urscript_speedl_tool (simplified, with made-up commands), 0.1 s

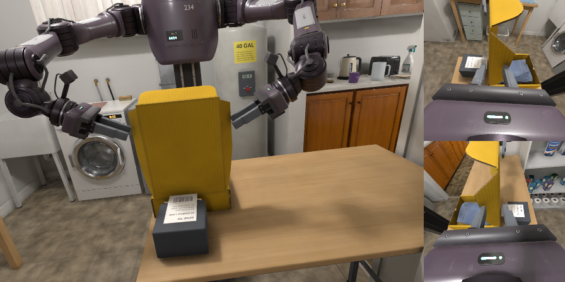R -234 168 560, 86 48 17, 18 3 -98, 37. L 49 169 586, -87 48 1, 0 -3 100, 37. Base. Camera 436, -3 35 94, 100 8 0

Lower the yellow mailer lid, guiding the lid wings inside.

right: speedl(in_tool([0.019, -0.001, 0.040, 0.10, 0.00, -0.04]), a=5)
right: rq_move(157)
left: speedl(in_tool([0.018, 0.002, 0.037, -0.10, 0.00, 0.05]), a=5)
left: rq_move(157)
set_base([0.000, 0.000, 0.00])
